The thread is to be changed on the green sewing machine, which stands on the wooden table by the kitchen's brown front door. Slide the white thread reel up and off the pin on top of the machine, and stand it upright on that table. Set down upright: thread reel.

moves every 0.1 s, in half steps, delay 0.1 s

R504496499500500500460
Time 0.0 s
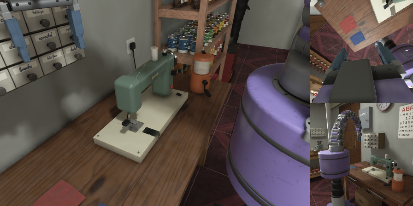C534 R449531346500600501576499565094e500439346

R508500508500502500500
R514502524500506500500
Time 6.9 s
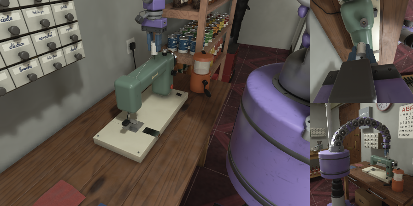C534 R498570464500600500588500452027e526472427

R502452499
R501474498
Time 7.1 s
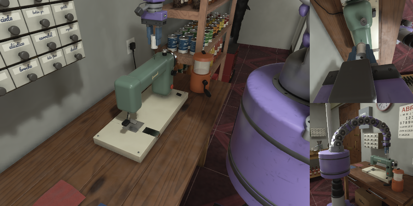C534 R498564464500600500588500452027e528468426

hold
hold
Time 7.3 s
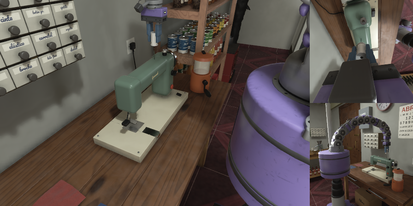C534 R498562464500600500588500452027e528466425

hold
R517498490
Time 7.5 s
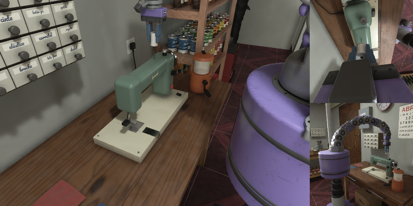C534 R498563464500600500588500452027e528466426

R534500480
R558512468
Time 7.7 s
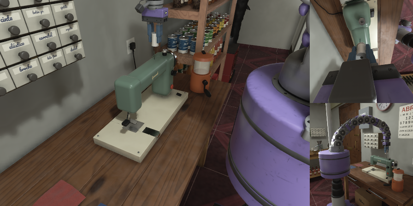C534 R500563463500600500588500453027e529465425

R575524460
R580538455
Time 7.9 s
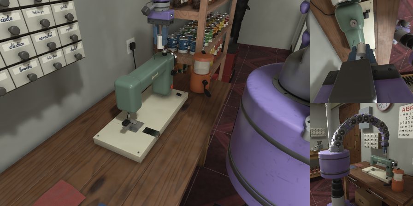C534 R507565459500600501588500452027e534463425

R580552455
R575564458
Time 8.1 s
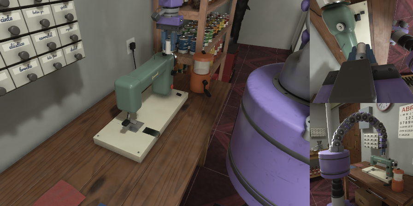C534 R516570454500600500588500452027e541463425

R570570461
R563576465499500502500
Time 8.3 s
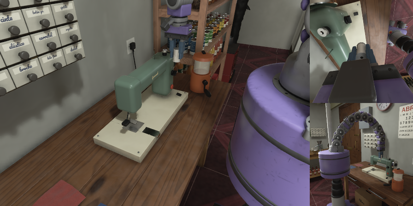C534 R524578451500600500588500452027e546465426

R558580468
R554586469
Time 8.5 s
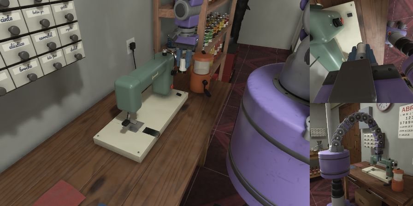C534 R531587447500600500588500452027e549469427

R546590473
R540594475
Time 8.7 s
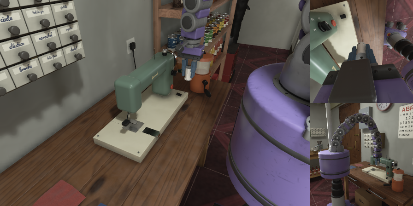C534 R536597444500600499588500452027e551476430

R535596478
R529598483
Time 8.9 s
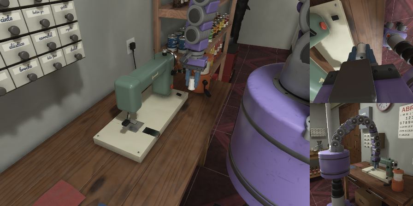C534 R540608442500600499588500453027e551484433

R522598487
R515594491
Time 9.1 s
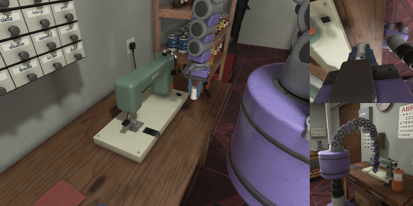C534 R543619440500600499588500452027e550494435

R510584494
R505566495
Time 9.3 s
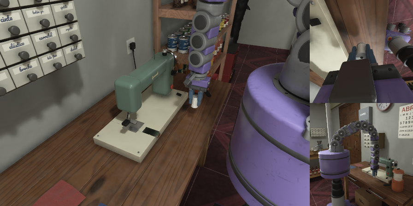C534 R544629440500600499588500452027e549505437

R502552494
R500534500
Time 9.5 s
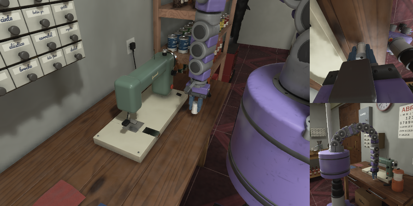C534 R545637439500600499588500453027e548513438

R500520500
R500512500
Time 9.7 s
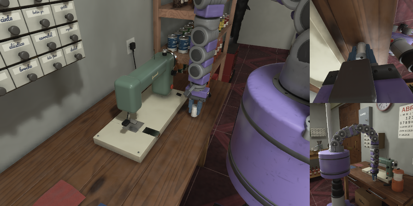C534 R545640439500600499588500452027e547517439

R500508500
R500504500
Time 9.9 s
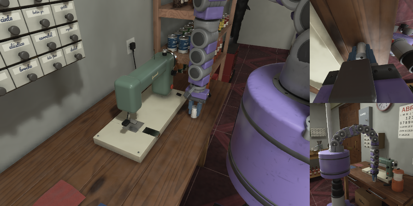C534 R545642439500600499588500452027e547519439

hold
hold
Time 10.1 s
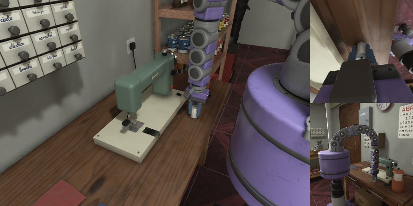C534 R545642439500600500588500453027e546519439

R501502498500500500519
hold
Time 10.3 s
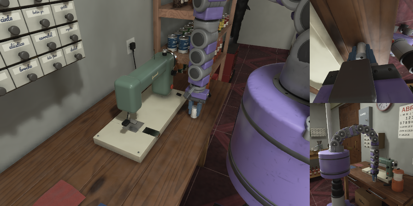C534 R545642439500600500588500453027e546519439

hold
hold
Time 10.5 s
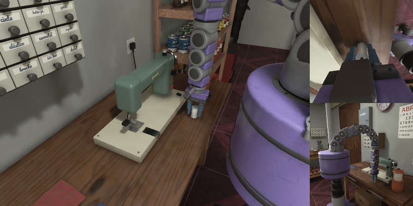C534 R545642439500600500588500453043e546520439

hold
hold
R500488500502500501540
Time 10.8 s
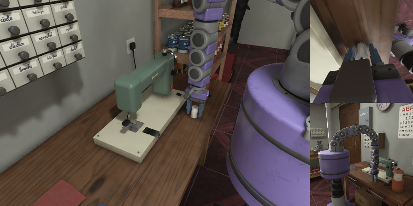C534 R545642439500600500588500453046e546520439

R500474500502500501540
R501452498500500500540
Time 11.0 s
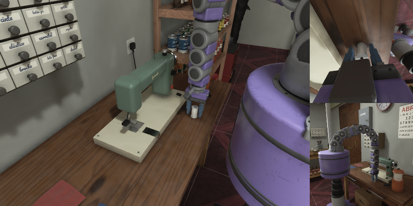C534 R545642439500600500588500453051e546519439

R499428498498500499534
R499412498
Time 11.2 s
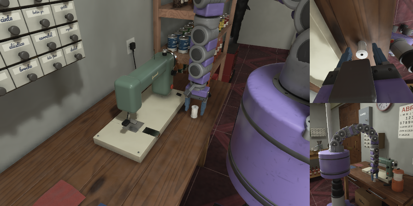C534 R545637439500600500588500453069e546514438

R499406498500500500500
R501420496
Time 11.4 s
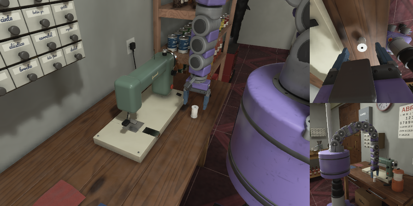C534 R545628440500600500588500453087e548505437

R501442498
R499468498
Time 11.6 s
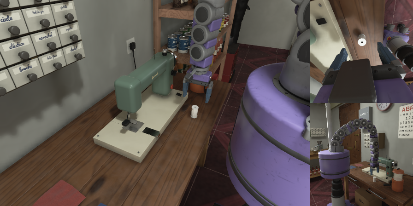C534 R545619439500600501588501452094e549496435

R499486498
hold
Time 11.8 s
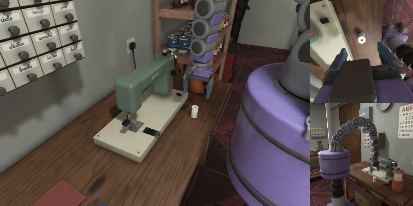C534 R545615439500600500588500452094e550493434

hold
hold
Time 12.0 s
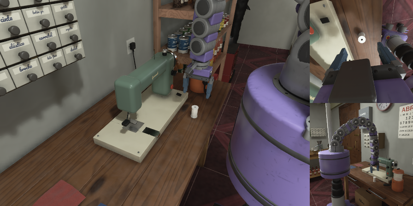C534 R545615439500600500588500452094e550493434

hold
hold
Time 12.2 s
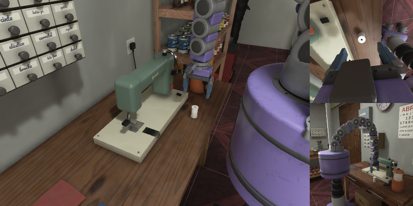C534 R545615439500600500588500452094e550493434

hold
hold
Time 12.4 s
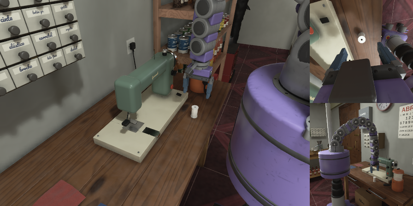C534 R545615439500600500588500452094e550493434

hold
hold
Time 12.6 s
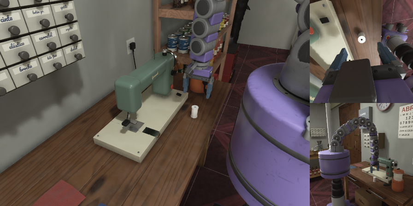C534 R545615439500600500588500452094e550493434

done
